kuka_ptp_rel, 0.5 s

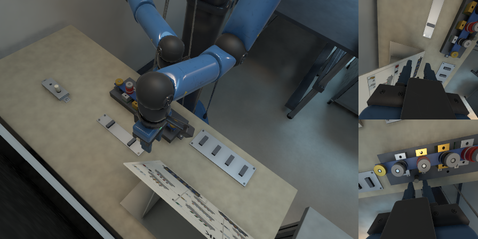R joints -48 -7 106 0 -98 63, 287 17 903, 1 0 -100, -24 -97 -1, 24. L joints -17 18 92 0 -110 -82, 519 80 1001, 0 0 -100, -99 16 0, 34. Torso joints 817. Base. Camera 787 203 1588, -53 -12 -84, -41 90 13

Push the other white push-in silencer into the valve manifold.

R: PTP_REL {A1 18.39, A2 -5.75, A3 9.90, A4 0.06, A5 -4.09, A6 -18.39}
R: GRIP(29.3)
L: PTP_REL {A1 0.06, A2 -0.05, A3 0.10, A4 0.03, A5 -0.02, A6 -0.05}
